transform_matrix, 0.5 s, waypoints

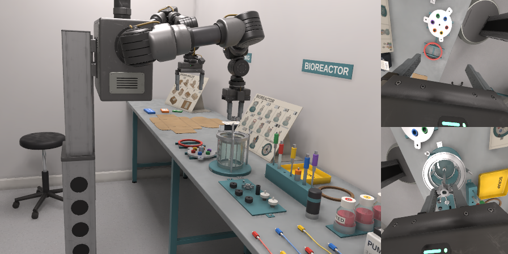R 519 -21 239, 0 0 -100, 100 4 0, 37. L 399 255 324, 0 0 -100, -99 -10 0, 110. Base. Camera -116 -1385 552, 30 92 -24, 95 -30 5
right matrix: -0.037 0.999 -0.001 0.519 0.999 0.037 -0.003 -0.021 -0.003 -0.001 -1.000 0.239; gripper: 0.037
left matrix: 0.105 -0.994 0.001 0.399 -0.994 -0.105 -0.002 0.255 0.002 0.000 -1.000 0.324; gripper: 0.110
base: 0.000 0.000 0.000

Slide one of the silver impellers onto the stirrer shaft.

right matrix: -0.038 0.999 0.001 0.520 0.999 0.038 0.000 -0.013 0.000 0.001 -1.000 0.232; gripper: 0.035
left matrix: 0.105 -0.994 0.001 0.399 -0.994 -0.105 -0.002 0.254 0.002 0.000 -1.000 0.324
